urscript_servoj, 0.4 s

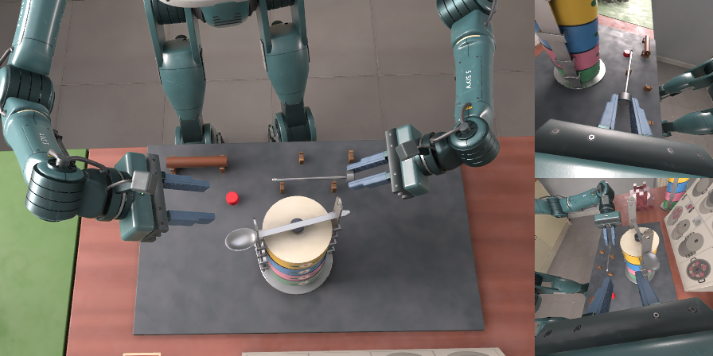R joints 65 24 -35 75 -85 93 -51, 551 -76 239, -3 77 -63, 100 4 1, 40. L joints 43 42 -36 81 -73 86 -75, 488 180 82, -10 -80 -59, -99 12 0, 21. Torso joints 402. Base. Camera 841 1 1004, -38 3 -93, 15 99 -3
servoj([1.1405, 0.4205, -0.6055, 1.3090, -1.4835, 1.6210, -0.8825]) # right
rq_move(163) # right
servoj([0.7466, 0.7414, -0.6292, 1.4143, -1.2789, 1.5035, -1.3093]) # left
rq_move(206) # left
set_torso([0.402])
set_base([0.000, 0.000, 0.0000])

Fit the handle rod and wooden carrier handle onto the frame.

servoj([0.8106, 0.6140, -0.5099, 1.7502, -1.5010, 1.4963, -0.7362]) # right
servoj([0.8674, 0.7858, -0.5864, 1.3844, -1.2343, 1.5689, -1.2062]) # left
rq_move(255) # left
set_base([0.000, 0.000, 0.0002])
